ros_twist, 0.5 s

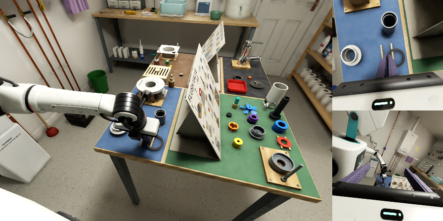R 271 -199 453, 19 98 -7, 95 -16 27, 128. L 460 235 26, 34 5 -94, 13 -99 0, 7. Base. Camera 147 30 525, 68 27 -69, 37 -93 0

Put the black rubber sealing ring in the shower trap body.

right_twist: {linear: {x: 0.000, y: 0.000, z: 0.000}, angular: {x: 0.00, y: 0.00, z: 0.00}}
right_gripper: {position: 0.128}
left_twist: {linear: {x: 0.006, y: 0.006, z: 0.168}, angular: {x: 0.00, y: 0.00, z: 0.00}}
left_gripper: {position: 0.000}
cmd_vel: {linear: {x: 0.000, y: 0.000}, angular: {z: 0.000}}
